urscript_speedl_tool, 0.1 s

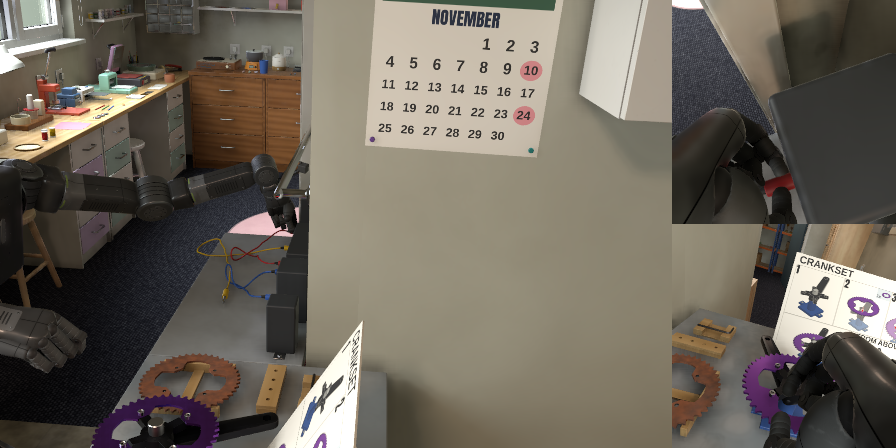R -384 556 842, 37 86 36, 93 -31 -21, 7, tips 17 31 106, 18 62 108, 6 44 74, -10 40 66, -22 39 60. L -88 707 1728, 36 88 -32, -2 -34 -94, 1, tips 13 -34 106, 19 -56 109, 7 -45 63, -10 -42 56, -22 -41 51. Base. Camera 1578, 1 36 93, 100 -4 0

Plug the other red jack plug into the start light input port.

speedl(in_tool([0.001, -0.004, -0.003, 0.00, 0.00, 0.00]), a=5) # right
rq_move(237) # right
set_thumb([0.000, 0.000, 0.000]) # right
set_index([0.000, 0.000, 0.000]) # right
set_middle([0.000, 0.000, 0.000]) # right
set_ring([0.000, 0.000, 0.000]) # right
set_little([0.000, 0.000, 0.000]) # right
speedl(in_tool([-0.003, 0.002, -0.005, 0.00, 0.00, 0.00]), a=5) # left
rq_move(255) # left
set_thumb([0.000, 0.000, 0.000]) # left
set_index([0.000, 0.000, 0.000]) # left
set_middle([0.000, 0.000, 0.000]) # left
set_ring([0.000, 0.000, 0.000]) # left
set_little([0.000, 0.000, 0.000]) # left
set_base([0.000, 0.000, 0.00])
